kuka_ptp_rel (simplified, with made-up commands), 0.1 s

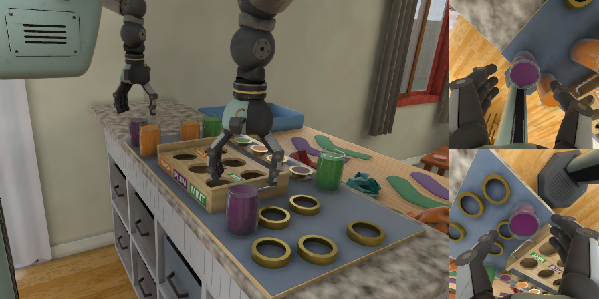R joints 110 56 -125 138 -70 -6 34, 348 -257 137, -1 -1 -100, -69 72 0, 91, tips 0 -55 145, 23 53 147, 0 53 147, -23 53 147. L joints 118 72 -133 136 -72 -6 -81, 345 334 138, 0 -1 -100, 63 -77 1, 91, tips 0 55 145, 23 -53 147, 0 -53 147, -23 -53 147. Torso joints 842. Camera -21 -736 399, 52 78 -34, 84 -54 4

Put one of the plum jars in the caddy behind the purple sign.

R: PTP_REL {A1 -0.75, A2 -0.13, A3 -0.31, A4 -0.41, A5 0.46, A6 -0.79, A7 -0.36}
R: GRIP(91.2)
L: PTP_REL {A1 -5.75, A2 0.03, A3 2.39, A4 -2.14, A5 1.96, A6 -2.15, A7 -2.15}
L: GRIP(80.7)
L: SET_thumb({thumb_x 0.0, thumb_y -3.0, thumb_z 0.0})
L: SET_index({index_x 0.0, index_y 3.0, index_z 0.0})
L: SET_middle({middle_x 0.0, middle_y 3.0, middle_z 0.0})
L: SET_ring({ring_x 0.0, ring_y 3.0, ring_z 0.0})
SET_torso({t1 4.9})
